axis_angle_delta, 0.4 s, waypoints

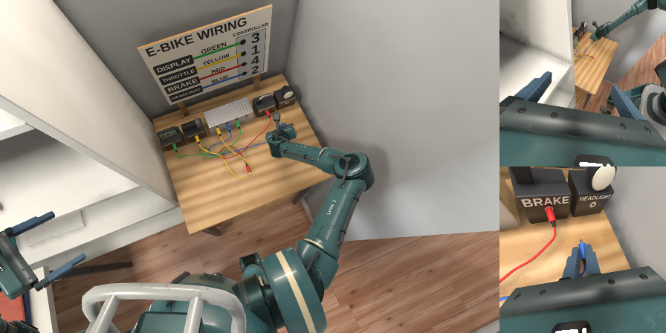R 557 -469 871, 59 -43 -68, -17 -89 41, 12. L 336 212 1252, 34 -75 -56, -94 -33 -13, 110. Base. Camera 159 -171 1836, 29 -10 -95, -37 -93 -1

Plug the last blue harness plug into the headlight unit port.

right position: 0.0 -0.2 0.1; rotation: -0.16 -0.02 0.99 1.3; gripper: 0.0
left position: 0.0 0.0 0.0
base: 0.0 0.0 0.0
